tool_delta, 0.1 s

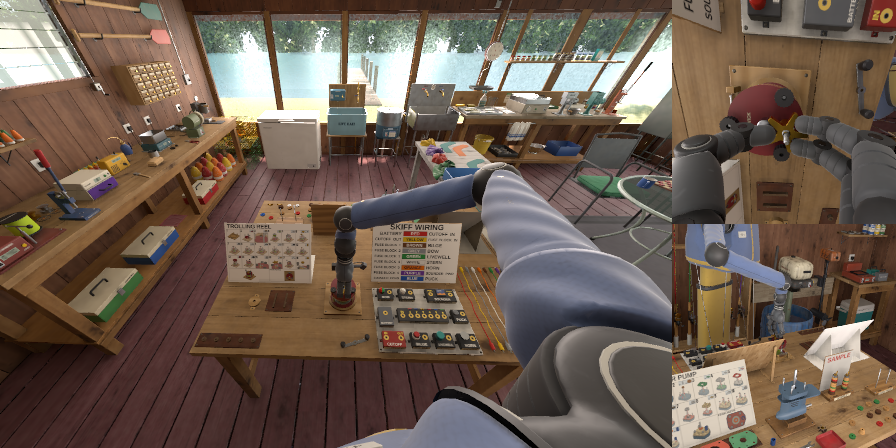R 31 816 564, 0 100 0, -3 0 -100, 20, tips 0 -22 158, 15 22 160, -15 19 159. Base. Camera 933, 0 63 77, 100 0 0

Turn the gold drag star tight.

R500499501500500509485t500515491i500485493m500488494 B500500500
